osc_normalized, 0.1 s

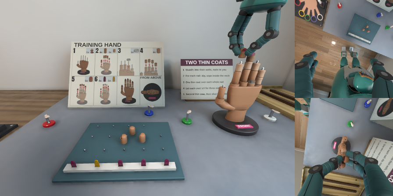R 445 -405 242, 5 0 -100, 100 4 5, 4, tips 0 -10 144, 12 11 146, -12 11 146. L 353 113 405, 0 0 -100, 0 -100 0, 126, tips 0 75 145, 12 -74 147, -12 -74 147. Base. Head -20 24. Camera 194 -31 262, 86 -31 -41, -34 -94 0

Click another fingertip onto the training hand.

[-0.005, 0.002, -0.013, 0.012, -0.027, -0.035, 1.00, 0.000, 0.000, 0.000, 0.000, 0.000, 0.000, 0.000, 0.000, 0.000, 0.000, 0.000, 0.000, 0.000, 0.000, 0.000, -1.00, 0.000, 0.000, 0.000, 0.000, 0.000, 0.000, 0.000, 0.000, 0.000, 0.000, 0.000, 0.000, 0.000, 0.000]
